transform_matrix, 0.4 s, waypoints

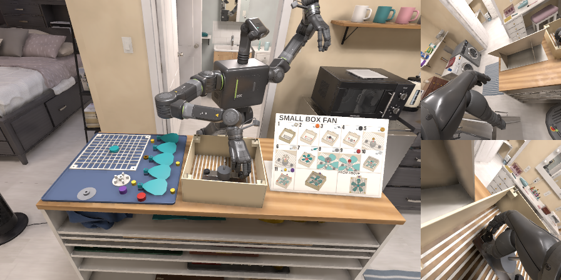R 548 -274 38, 0 -1 -100, 100 -10 0, 30, tips 15 24 125, 24 69 126, 6 69 125, -10 40 66, -21 39 59. L 261 239 442, 0 0 -100, -100 0 0, 96, tips 15 12 123, 21 -106 124, 4 -106 125, -13 -107 122, -28 -104 102. Base. Camera 1128 -680 640, -76 35 -55, 40 92 3
right matrix: 0.097 0.995 -0.005 0.548 0.995 -0.097 -0.011 -0.274 -0.012 -0.004 -1.000 0.038; gripper: 0.030; thumb: 0.015 0.024 0.125; index: 0.024 0.069 0.126; middle: 0.006 0.069 0.125; ring: -0.010 0.040 0.066; little: -0.021 0.039 0.059
left matrix: -0.002 -1.000 -0.001 0.261 -1.000 0.002 0.000 0.239 0.000 0.001 -1.000 0.442; gripper: 0.096; thumb: 0.015 0.012 0.123; index: 0.021 -0.106 0.124; middle: 0.004 -0.106 0.125; ring: -0.013 -0.107 0.122; little: -0.028 -0.104 0.102
base: 0.000 0.000 0.000

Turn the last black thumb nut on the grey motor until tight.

right matrix: -0.615 0.788 0.003 0.550 0.788 0.615 -0.002 -0.275 -0.003 0.002 -1.000 0.039; thumb: 0.014 0.024 0.125; middle: 0.006 0.070 0.126; ring: -0.010 0.040 0.065; little: -0.021 0.040 0.059
left matrix: -0.001 -1.000 -0.001 0.262 -1.000 0.001 0.001 0.239 -0.001 0.001 -1.000 0.442
